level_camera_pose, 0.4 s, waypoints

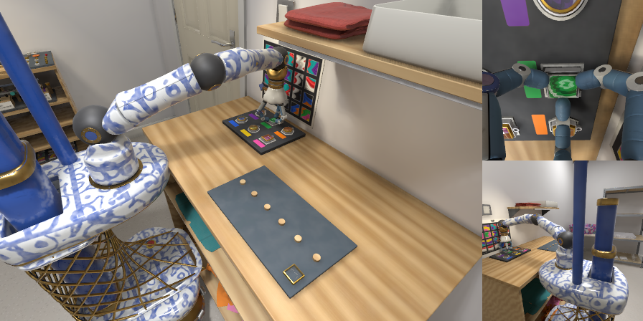R 123 533 924, 0 100 0, 100 0 4, 31, tips 0 -25 133, 21 12 133, -18 11 132. Base. Camera 556, -1 63 78, 100 2 0
R531633481500600500600500504031t500500500i500500500m500500500 B500500500

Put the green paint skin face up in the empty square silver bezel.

R531633481500600500600500504030t500499500m499501500
